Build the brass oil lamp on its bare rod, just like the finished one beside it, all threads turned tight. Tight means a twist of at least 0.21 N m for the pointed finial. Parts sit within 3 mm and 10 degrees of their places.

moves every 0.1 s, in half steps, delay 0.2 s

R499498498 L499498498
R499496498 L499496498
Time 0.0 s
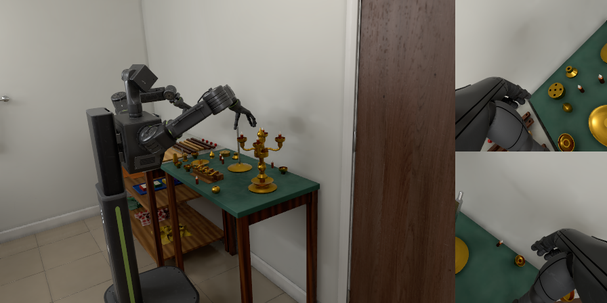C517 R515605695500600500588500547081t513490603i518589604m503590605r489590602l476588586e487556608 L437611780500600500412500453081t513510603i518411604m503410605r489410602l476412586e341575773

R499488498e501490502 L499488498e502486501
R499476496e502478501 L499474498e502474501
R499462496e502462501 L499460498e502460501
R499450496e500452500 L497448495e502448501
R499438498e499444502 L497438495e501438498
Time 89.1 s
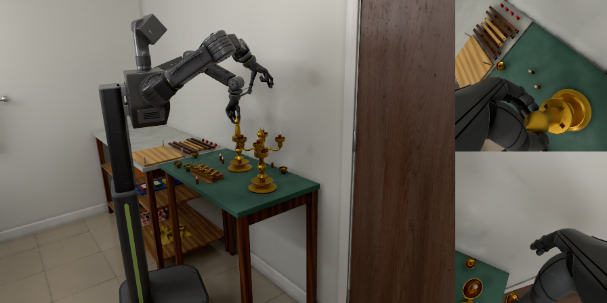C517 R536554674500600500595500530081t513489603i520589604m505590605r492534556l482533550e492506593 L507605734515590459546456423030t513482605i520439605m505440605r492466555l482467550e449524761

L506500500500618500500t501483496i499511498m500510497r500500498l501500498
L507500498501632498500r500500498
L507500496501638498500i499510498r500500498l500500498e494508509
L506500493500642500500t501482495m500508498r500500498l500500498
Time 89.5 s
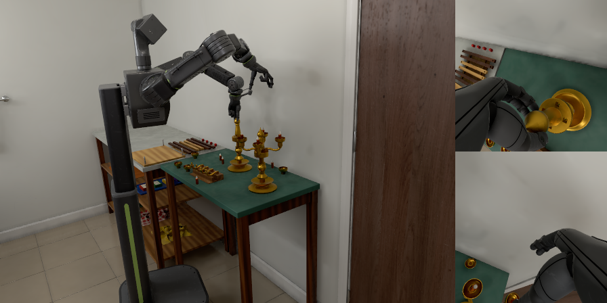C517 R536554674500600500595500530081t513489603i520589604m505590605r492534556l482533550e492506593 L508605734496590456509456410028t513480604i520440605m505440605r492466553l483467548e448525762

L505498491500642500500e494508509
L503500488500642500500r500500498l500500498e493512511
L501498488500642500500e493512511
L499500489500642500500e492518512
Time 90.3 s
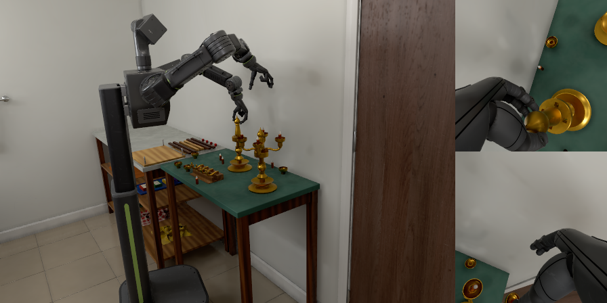C517 R536554674500600500595500530081t513489603i520589604m505590605r492534556l482533550e492506593 L508605733457590510410456504028t513481604i520440605m504441605r492466548l482467544e445528765

L489500493499642502500r500499499l500499499e498528508
L489498495499642502500e500530506
L488500497499644502500e501528504
L488500499500644500500e504524501
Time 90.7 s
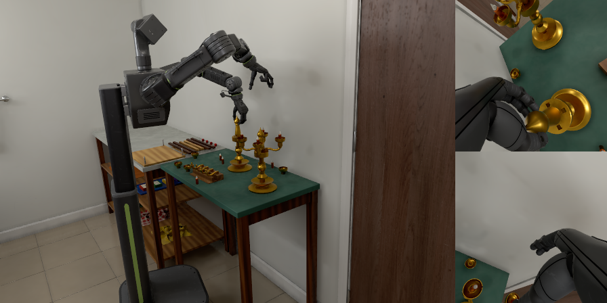C517 R536554674500600500595500530081t513489603i520589604m505590605r492534556l482533550e492506593 L508605733477589539441456568028t513481604i520440605m504441605r491465548l482466543e444532767

L487500501500644500500e504520499
L489500503500642500500e507516496
L489500503500642500500e511500491
L490498506500642500500e514482485
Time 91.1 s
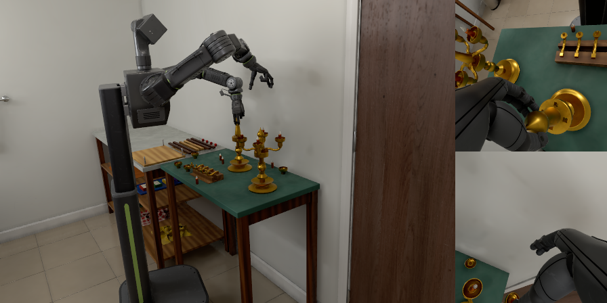C517 R536554673500600500595500530081t513489603i520589604m505590605r492534556l482533550e492506593 L508605733513590543510456589028t513481604i520440605m504441605r492465547l482465543e444536768

L492498506500644500500e518464478
L494498509500642500500e519462476
L495498509502638501500e519468476
L498498508502620501500e513480483
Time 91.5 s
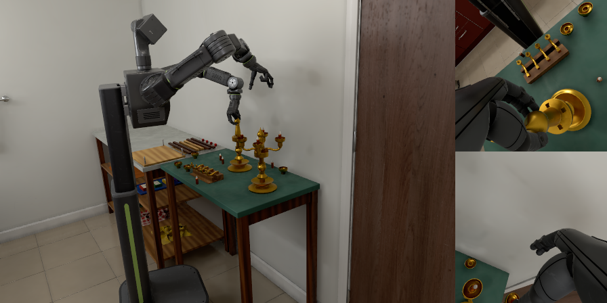C517 R536554674500600500595500530081t513489603i520589604m505590605r492534556l482533550e492506593 L507605733540590520572456554027t513481604i520440605m504441605r492465547l482465543e445534767

L498500506502596501500e511496489
L499500504500560500500
L498500501500530500500
hold
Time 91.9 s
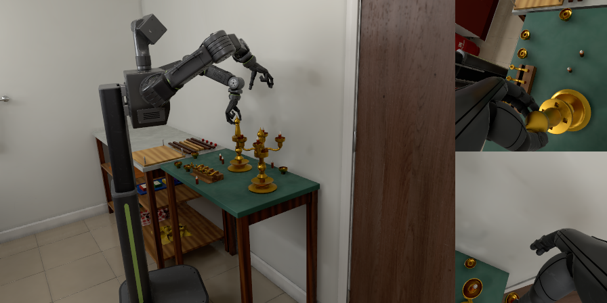C517 R536554674500600500595500530081t513489603i520589604m505590605r492534556l482533550e492506593 L507605733543590492590456499027t513481604i520440605m504441605r492465547l482465543e447530764

L498498499
hold
hold
L498498499501494498500t500491498i499505499m501504499
L499500498501486498500t500501500i500501500m500501500
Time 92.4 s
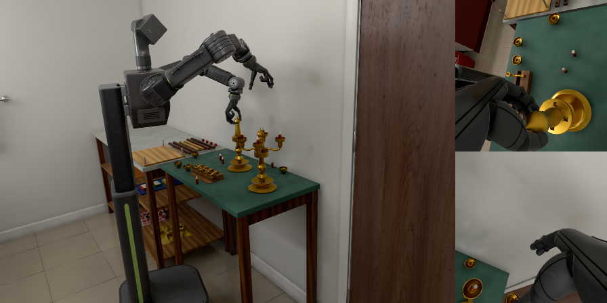C517 R536554674500600500595500530081t513489603i520589604m505590605r492534556l482533550e492506593 L507605733542590488590457492027t513481604i520440605m504441605r492465547l482465543e447530764

L497500495500462500500i500499500m500499500
L498498493500434500500t500501500i500498500m500499500e503496497
L498498493500402500500t501502500i500498500m500498500
L500498492500380500500t501503500i500497500m500497500e499488498
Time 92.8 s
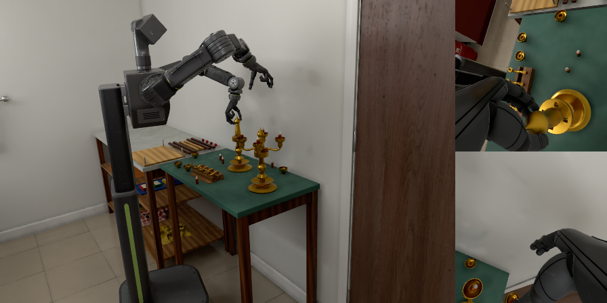C517 R536554674500600500595500530081t513489603i520589604m505590605r492534556l482533550e492506593 L507605733544590494590456503031t512483605i520439606m505440606r492465547l482465543e447530764

L501500490500366500500m500497500e499488498
L501498490500360500500t500502500e499488498
L503498490500358500500e495496503
L504498493501358498500r500501504l500500502
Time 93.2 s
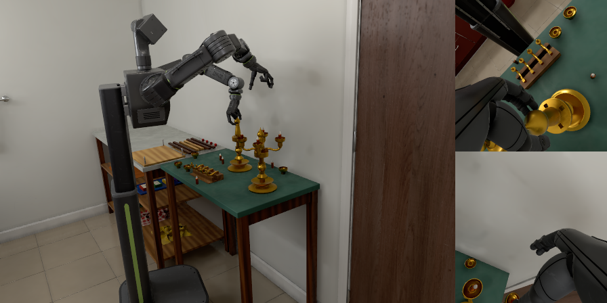C517 R536554674500600500595500530081t513489603i520589604m505590605r492534556l482533550e492506593 L507605733538590523568456558036t513485605i520436606m505437606r492465547l482465543e447529764

L505498495499358498500r500501503l500501503e495500505
L507498498498358499500r500501506l500502505
L507498498498358499500l500501503e496506505
L506498500498358499500r500500504
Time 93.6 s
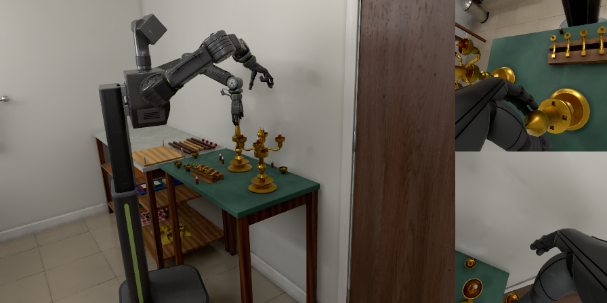C517 R536554674500600500595500530081t513489603i520589604m505590605r492534556l482533550e492506593 L508605733514589543513455588037t513486605i520436605m505436606r492466550l482466544e446527765

L506498500501358498500m501500500l501500501e499508504
L505498504501358498500l501500501
L505498504501358498500r500500501l500500501e502508501
L504498507501358498500l500500501
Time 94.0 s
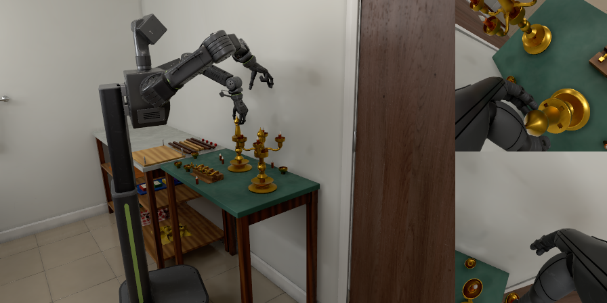C517 R536554674500600500595500530081t513489603i520589604m505590605r492534556l482533550e492506593 L508605733475589537438456565037t513486605i520436605m505436606r492466555l482467548e445527765

L502498507501358498500l500500502
L500500508501358498500e508504494
L498500508501356498500e510504492
L496498507501356498500e511500491
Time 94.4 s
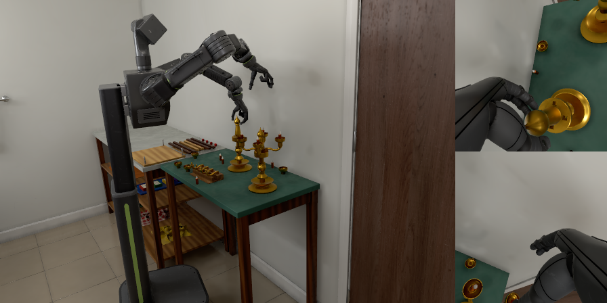C517 R536554674500600500595500530081t513489603i520589604m505590605r492534556l482533550e492506593 L508605733456589508410456500037t513486605i520436605m506436606r492466556l482467549e445527765

L496498507500358500500e514494485
L494498507500358500500e516484479
L492498506500358500500e514480479
L489498503501358498500
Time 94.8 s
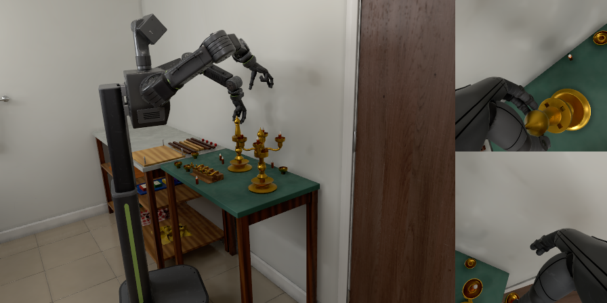C517 R536554674500600500595500530081t513489603i520589604m505590605r492534556l482533550e492506593 L508605733464589473439456434037t513486605i520436605m506436606r492466556l482467550e446527764

L489498503502358501500
L489498501502362501500e511500489
L490498499502380501500e509498490
L490498497500404500500e506498493
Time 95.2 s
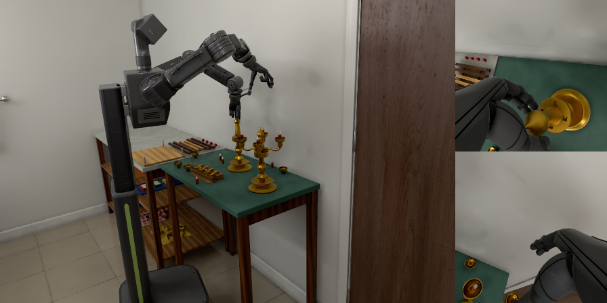C517 R536554674500600500595500530081t513489603i520589604m505590605r492534556l482533550e492506593 L508605734495589456506456410037t513486605i520436605m506436606r492466556l482467550e448524762

L494498498500440500500e506500493
hold
hold
hold
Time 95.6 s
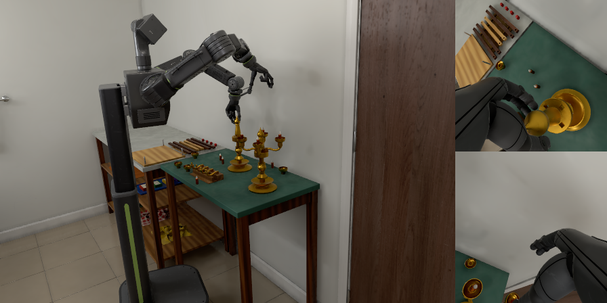C517 R536554674500600500595500530081t513489603i520589604m505590605r492534556l482533550e492506593 L508605734518590459549456425037t513486605i520436605m506436606r492466556l482467550e449523761

hold
Lt499497500i500504500m500504500
L496500499500502500500t499495500i500506500m500506500
L496500499500504500500m500506500
L498498499500506500500t500495500i499501500m500501500
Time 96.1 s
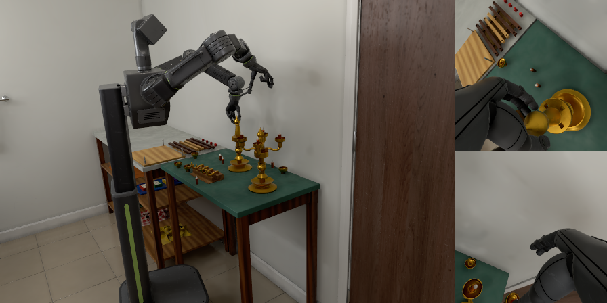C517 R536554674500600500595500530081t513489603i520589604m505590605r492534556l482533550e492506593 L508605734518590460551456426034t513484605i520438606m506438606r492466556l482467550e449523760

L499498498500508500500t501497499i499503499m499503498
L499498498500516500500t501490498i499506499m499506498r500500498l500500498
L501500498500536500500t501484496i499510498m499510497
L502498499500562500500t501483496i499511498r500500497l501500498
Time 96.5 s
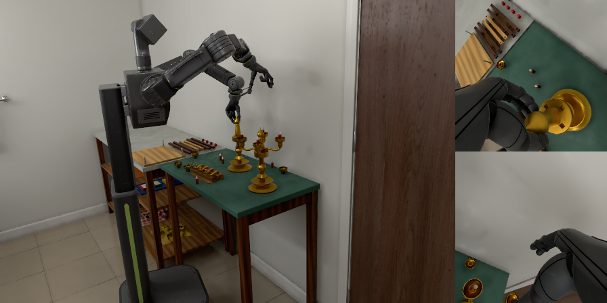C517 R536554674500600500595500530081t513489603i520589604m505590605r492534556l482533550e492506593 L507605734517590459548456424030t513482604i520439605m505440605r492466556l482467550e449523761

L504498499500592500500t501482496m500510497l501499498e499504502
L507498498501618498500t500482495r500500498
L507500496501632498500r500500498l500500498
L506500493500640500500t499483495r500500498l500500498e496508507
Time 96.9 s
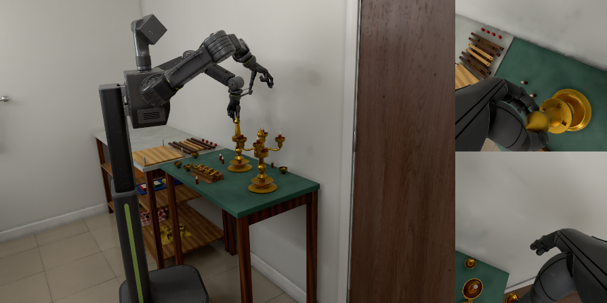C517 R536554674500600500595500530081t513489603i520589604m505590605r492534556l482533550e492506593 L508605734500590456517456412027t514481604i520441605m505442605r492466553l482466547e448524761

L506500493500642500500e496508507
L505500491500642500500r500500498l500500498e494506509
L503500490500642500500
L499498489500642500500
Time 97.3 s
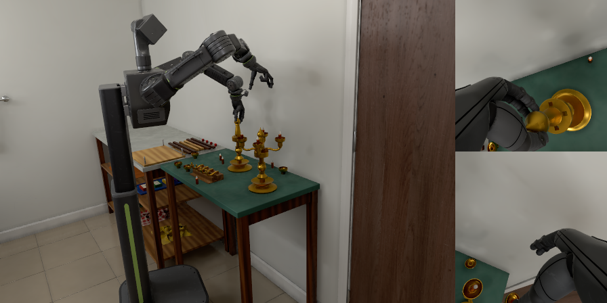C517 R536554674500600500595500530081t513489603i520589604m505590605r492534556l482533550e492506593 L508605734469590469449456426026t513481604i520442605m505442605r492466550l482466545e447525762

L497500489500642500500t499483495r500499498l500499499e492520514
L495498488498642499500e492522514
L494500490498642499500e492520512
L492500490500642500500
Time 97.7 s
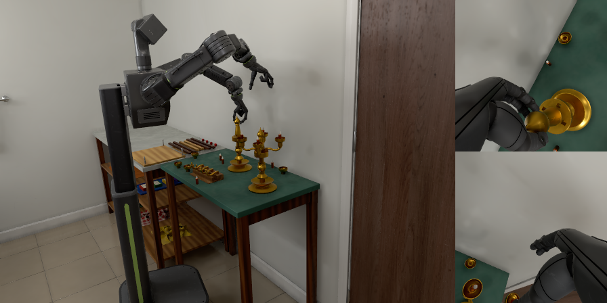C517 R536554674500600500595500530081t513489603i520589604m505590605r492534556l482533550e492506593 L508605733456590502411456486026t513481604i520442606m505442605r492466548l482466544e446527765

L490498491500642500500
L489498493500642500500
L489498495499642502500e500530506
L488500497500642500500e504522501
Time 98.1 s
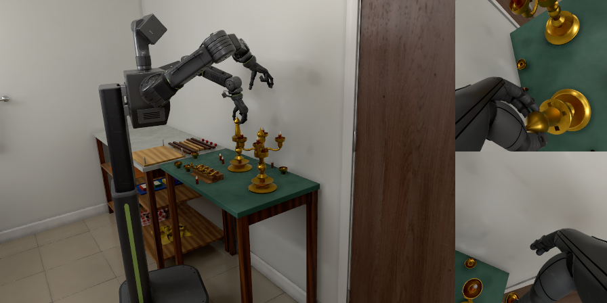C517 R536554674500600500595500530081t513489603i520589604m505590605r492534556l482533550e492506593 L508605732467590530424456547026t513480604i520442605m505442605r492465548l482465543e444530767

L488500499500644500500
L487498501500644500500t498483495r500499499
L489498503500644500500e509520496
L490500506500642500500e513498489
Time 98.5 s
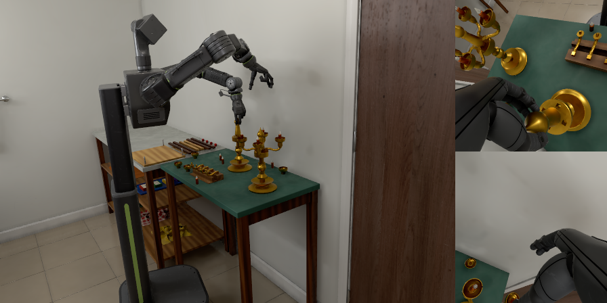C517 R536554673500600500595500530081t513489603i520589604m505590605r492534556l482533550e492506593 L507605732504590544491456589026t513481604i520442605m505442605r492465548l482465543e444535768

L492500506502642501500e517478482
L494498507502642501500e519462476
L496498507502642501500e519460474
L498498508502640501500e519470476
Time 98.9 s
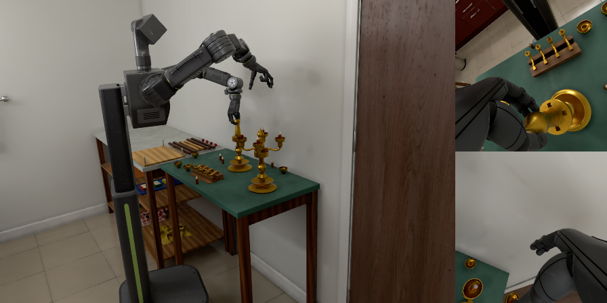C517 R536554674500600500595500530081t513489603i520589604m505590605r492534556l482533550e492506593 L507605733535590528559456568026t512481604i520442605m505442605r492464547l482465543e445535768

L498498506500622500500e513480483
L499498504502596501500
L499498502502560501500
hold
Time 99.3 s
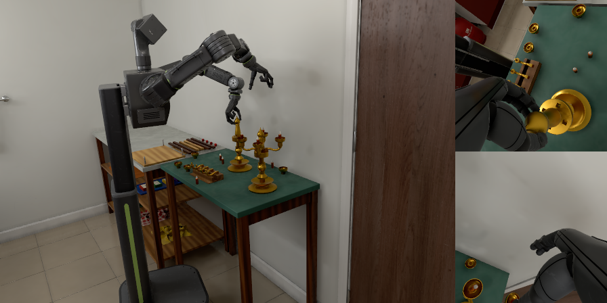C517 R536554674500600500595500530081t513489603i520589604m505590605r492534556l482533550e492506593 L507605733544590499589456516026t512481604i520442605m505442605r492464547l482465543e447530764

hold
hold
hold
L499498498501494498500t499487497i499507498m501506498
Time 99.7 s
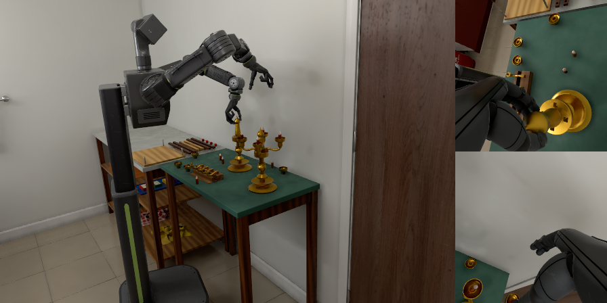C517 R536554674500600500595500530081t513489603i520589604m505590605r492534556l482533550e492506593 L507605734542590488590457492026t512481604i520442605m505442605r492464547l482465543e447530764

L499498496501484498500t500496499i500502499m500502499
L498498493501462498500t500501500i500499500m500499500
L498498493501434498500t500501500i500499500e502500499
L498500491500404500500t500502500i499499500m500499500
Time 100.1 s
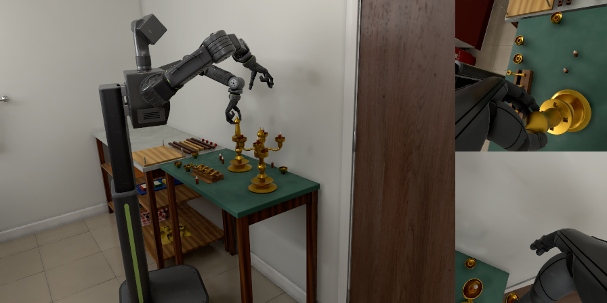C517 R536554674500600500595500530081t513489603i520589604m505590605r492534556l482533550e492506593 L507605733543590490590457496028t512481604i521441605m505440605r492464547l482465543e447530764

L501500490500380500500t500502500i499498500m500498500e501490496
L501500488500366500500t500504500i499496500m499497500e499488498
L503498488500360500500t500503500m499497500
L505498491500358500500t500501500i500497500m500498500r500501501l500500501e495496503
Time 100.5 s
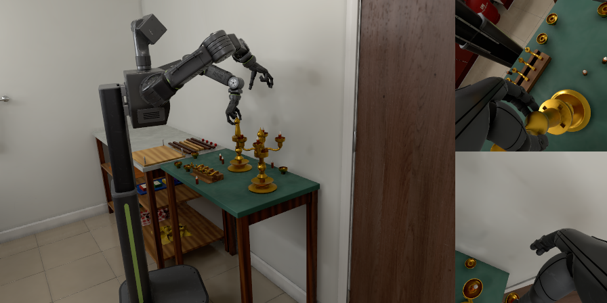C517 R536554674500600500595500530081t513489603i520589604m505590605r492534556l482533550e492506593 L507605733542590515579456543033t512484604i520438605m505438606r492464547l482465543e447529764

L504498495500358500500i500499500r500502503l500501503e495500505
L505498497501358498500t501500500r500501505e494504507
L505498497499358498500r500501504l501502503
L507498498499358498500l501501503e495500505
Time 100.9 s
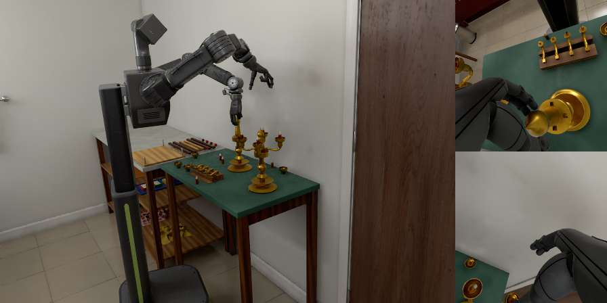C517 R536554674500600500595500530081t513489603i520589604m505590605r492534556l482533550e492506593 L508605733518589541523456587037t512485604i520435605m505436606r492466549l482466545e446527764

L507498498498358499500r500500502l501501502e497504503
L508498500498358499500r500500502
L506498502500358500500l500500501e502502499
L505498505501358498500r500500502l500500501e502502499
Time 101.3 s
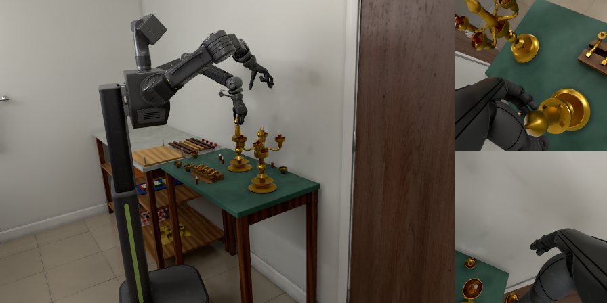C517 R536554674500600500595500530081t513489603i520589604m505590605r492534556l482533550e492506593 L508605733483589541453456576037t513485604i520435605m505436606r492466553l482468548e445527765

L503498505501358498500l500500501
L502498507501356498500l500500501e505506497
L500498508501356498500
L498498508501356498500
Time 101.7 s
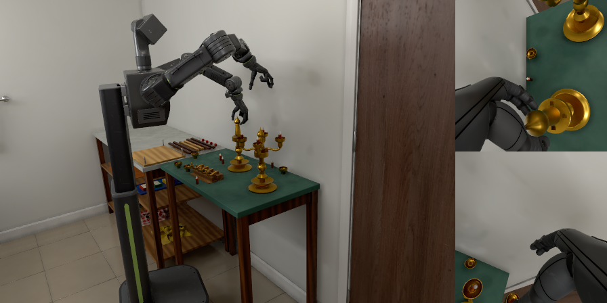C517 R536554674500600500595500530081t513489603i520589604m505590605r492534556l482533550e492506593 L508605733458589516412456518037t513485604i520435605m505436606r492466555l482468549e445527765

L495500509501358498500
L495500509500358500500e514494485
L494498507500358500500e516482479
L492498506502358501500e516480478
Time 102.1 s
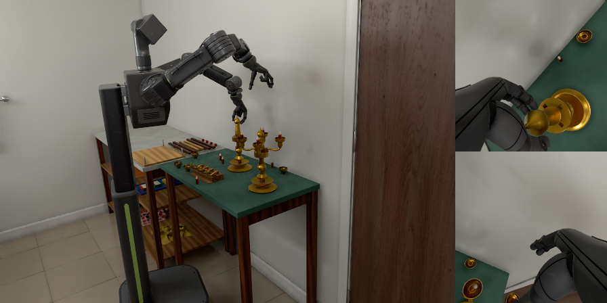C517 R536554674500600500595500530081t513489603i520589604m505590605r492534556l482533550e492506593 L508605733460590481427456448037t513485604i520435605m505436606r492466555l482468550e446527765

L489498503502358501500e516486479
L489498501502358501500e512494485
L489498501500362500500e509496488
L490498499500380500500
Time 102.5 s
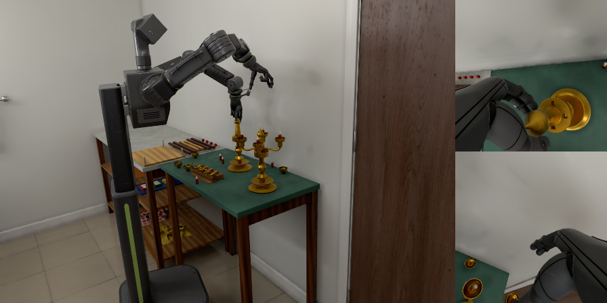C517 R536554674500600500595500530081t513489603i520589604m505590605r492534556l482533550e492505593 L508605733486590458488456411037t513485604i520435605m505436606r492466555l482468550e448524762

L490498499502404501500
L492498498502440501500
hold
hold
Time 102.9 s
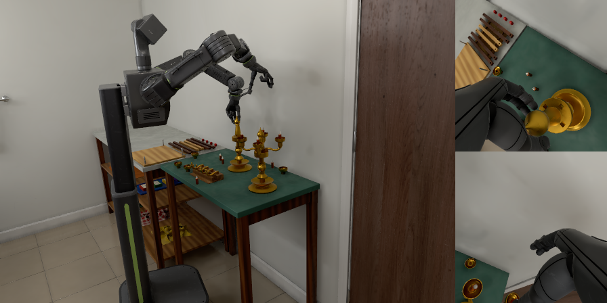C517 R536554674500600500595500530081t513489603i520589604m505590605r492534556l482533550e492506593 L507605734515590458545456422037t513485604i520435605m505436606r492466555l482468550e449523761

L498500499
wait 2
Lt500495501i500505500m500506500
L498498499500502500500
L498498499500504500500t500495500i500506500m500506500
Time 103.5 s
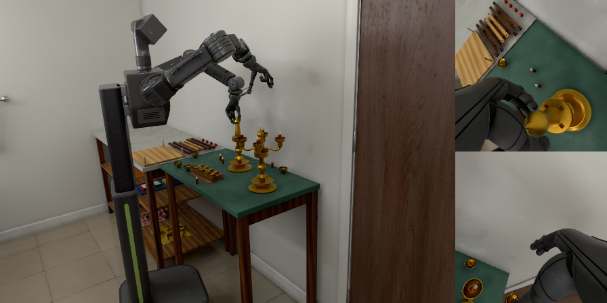C517 R536554674500600500595500530081t513489603i520589604m505590605r492534556l482533550e492506593 L507605734518590460551457426037t513485604i520435605m505436606r492466555l482468550e449523760

L498498499500506500500t500494500i500501500m500501500
L498498499500508500500t500494499i500503500m500503499
L499498498500516500500t501488497i499506499m500506498r500500498l500499499
L500500500500536500500t501482494i499510497m500510496l501500498
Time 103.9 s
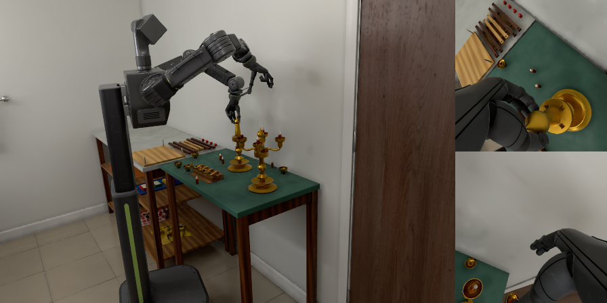C517 R536554674500600500595500530081t513489603i520589604m505590605r492534556l482533550e492506593 L507605734517590460550457425029t513482605i520439606m505440606r492466555l482468550e449523760

L502500501500562500500t501482494i499510497r500500497
L504500499500592500500t501481494i499511497m500510496l501500498e499502502
L506498500500618500500t501481495m500509497r500500498l500500498
L507498498498632499500r500500498l500500498e496502505
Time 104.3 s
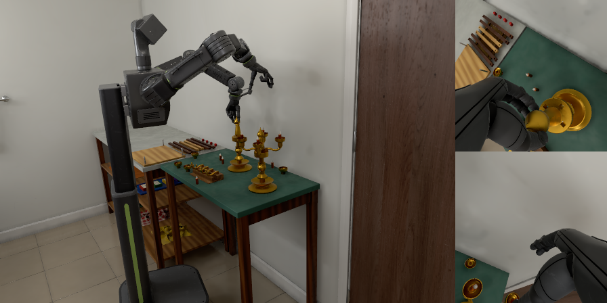C517 R536554674500600500595500530081t513489603i520589604m505590605r492534556l482533550e492506593 L507605734510590457536457417026t513480604i520440605m505442605r492466553l483467548e449524761

L507498496498640499500r500500498l500500498
L506498493500642500500
L505498491501642498500r499500498l500500498e493512511
L503498490501642498500e493512511
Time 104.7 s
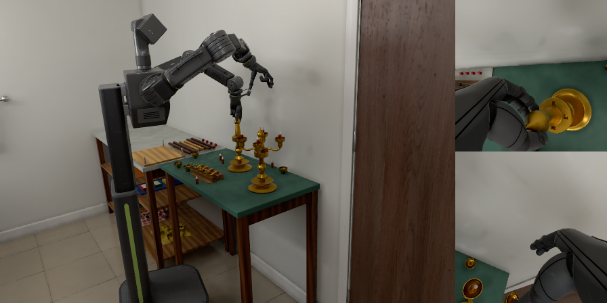C517 R536554674500600500595500530081t513489603i520589604m505590605r492534556l482533550e492505593 L508605734479589460474456414026t513480604i520441605m505442605r492466551l483467546e448524762

L501498488500642500500e491512512
L499498487500642500500e492522514
L497500489500642500500r500499499l500499499e494524513
L495498488500642500500e494526513
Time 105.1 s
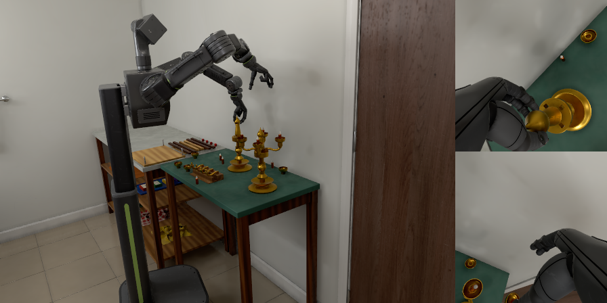C517 R536554674500600500595500530081t513489603i520589604m505590605r492534556l482533550e492506593 L508605733457590488419456460026t513480605i520440605m505442605r492467549l482467544e446526764

L492498490500642500500e495524511
L492498490500642500500e497528510
L490500491500642500500e498526508
L489500493499642502500r500499499l500499500e501526504
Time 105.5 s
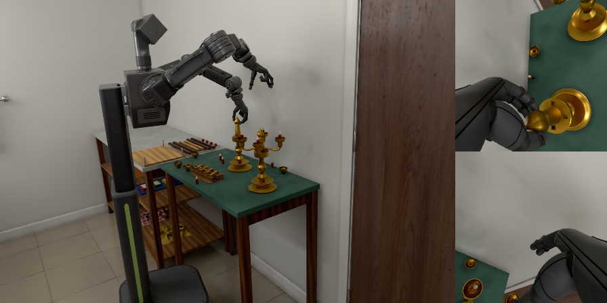C517 R536554674500600500595500530081t513489603i520589604m505590605r492534556l482533550e492506593 L508605733460590519413456522026t513480605i520441605m505442605r492466548l482466543e445529766

L489500495499642502500e503528503
L488498497499644502500e504526501
L488498499500644500500e504526501
L487498501500644500500e507522498
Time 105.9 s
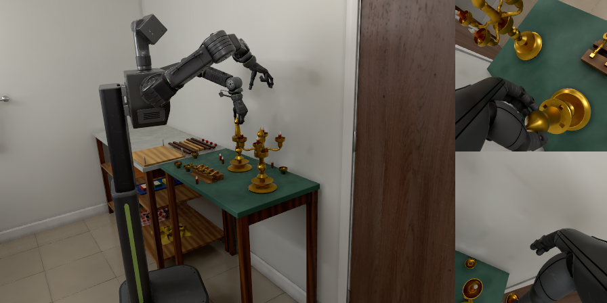C517 R536554674500600500595500530081t513489603i520589604m505590605r492534556l482533550e492506593 L508606733490589544465456582026t513480605i520441605m505442605r492465547l482465543e444533768

L489500503500642500500e510506492
L490500506500642500500e515478483
L492498506500642500500e518466478
L494498509500642500500e519464476
